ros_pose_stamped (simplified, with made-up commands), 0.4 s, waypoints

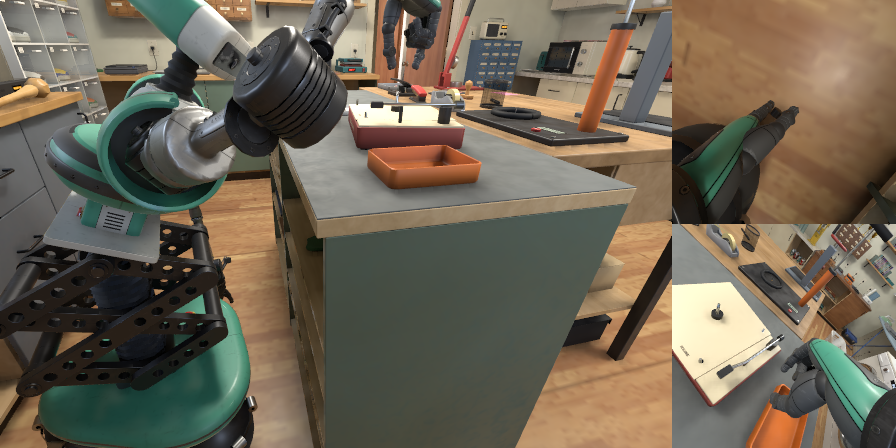R 563 -255 1036, -1 1 -100, 100 -2 -1, 22, tips 15 21 125, 15 72 126, 7 44 74, -10 40 66, -21 39 59. L 243 285 106, 57 -45 -69, 57 -39 73, 45, tips 69 -88 86, 34 -146 93, 4 -149 106, -22 -145 97, -34 -69 109. Base. Camera 171 -820 1057, 37 80 -47, 91 -41 1
right_pose: {position: {x: 0.5635, y: -0.2554, z: 1.0363}, orientation: {x: -0.714, y: -0.700, z: -0.003, w: 0.007}}
right_gripper: {position: 0.0217}
right_thumb: {thumb_x: 0.0147, thumb_y: 0.0215, thumb_z: 0.1247}
right_index: {index_x: 0.0151, index_y: 0.0725, index_z: 0.1260}
right_middle: {middle_x: 0.0066, middle_y: 0.0439, middle_z: 0.0745}
right_ring: {ring_x: -0.0100, ring_y: 0.0398, ring_z: 0.0657}
right_little: {little_x: -0.0212, little_y: 0.0393, little_z: 0.0594}
left_pose: {position: {x: 0.2432, y: 0.2849, z: 0.1056}, orientation: {x: 0.816, y: 0.422, z: 0.166, w: 0.359}}
left_gripper: {position: 0.0451}
left_thumb: {thumb_x: 0.0689, thumb_y: -0.0878, thumb_z: 0.0865}
left_index: {index_x: 0.0344, index_y: -0.1462, index_z: 0.0931}
left_middle: {middle_x: 0.0044, middle_y: -0.1495, middle_z: 0.1056}
left_ring: {ring_x: -0.0224, ring_y: -0.1453, ring_z: 0.0969}
left_little: {little_x: -0.0338, little_y: -0.0685, little_z: 0.1093}
base: {forward: 0.0000, left: 0.0000, turn_left: 0.000}

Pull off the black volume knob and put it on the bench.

right_pose: {position: {x: 0.5635, y: -0.2554, z: 1.0365}, orientation: {x: -0.714, y: -0.700, z: -0.003, w: 0.007}}
right_gripper: {position: 0.0212}
right_thumb: {thumb_x: 0.0148, thumb_y: 0.0215, thumb_z: 0.1247}
right_index: {index_x: 0.0150, index_y: 0.0726, index_z: 0.1259}
right_ring: {ring_x: -0.0100, ring_y: 0.0398, ring_z: 0.0658}
right_little: {little_x: -0.0207, little_y: 0.0394, little_z: 0.0594}
left_pose: {position: {x: 0.2559, y: 0.2800, z: 0.1021}, orientation: {x: 0.810, y: 0.439, z: 0.165, w: 0.352}}
left_gripper: {position: 0.0449}
left_thumb: {thumb_x: 0.0689, thumb_y: -0.0878, thumb_z: 0.0864}
left_index: {index_x: 0.0338, index_y: -0.1464, index_z: 0.0930}
left_middle: {middle_x: 0.0038, middle_y: -0.1492, middle_z: 0.1064}
left_ring: {ring_x: -0.0226, ring_y: -0.1479, ring_z: 0.0928}
left_little: {little_x: -0.0334, little_y: -0.0682, little_z: 0.1087}
base: {forward: 0.0001, left: 0.0003, turn_left: 0.000}
